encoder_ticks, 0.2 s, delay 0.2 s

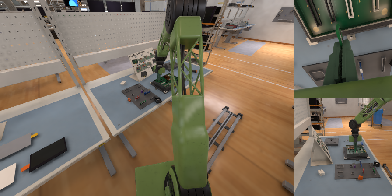R joints 5 35 97 1 48 -127, 863 -73 89, -1 1 -100, -86 -51 0, 2. Torso joints 550. Base. Camera 23 181 618, 74 -12 -66, -16 -99 0
2109,2450,3151,2055,2597,607,2,550,0,0,2048

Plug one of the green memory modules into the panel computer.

2128,2515,3038,2053,2641,590,0,550,0,0,2048
